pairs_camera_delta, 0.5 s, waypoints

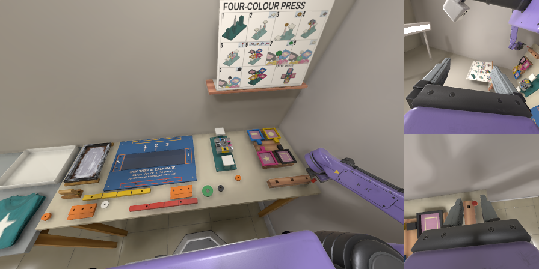R 553 192 635, 57 46 67, 15 75 -65, 41. L -274 33 111, 94 -34 3, 20 62 76, 94. Base. Head -8 49. Camera 1539, 0 -66 -75

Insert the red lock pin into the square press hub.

R: position x=+7 y=+32 z=+32 rotation rx=-0.1 ry=+1.5 rz=+0.9 grip=-13 | L: position x=+0 y=+0 z=+0 | base forward=+0 left=+0 turn_left=+0.0
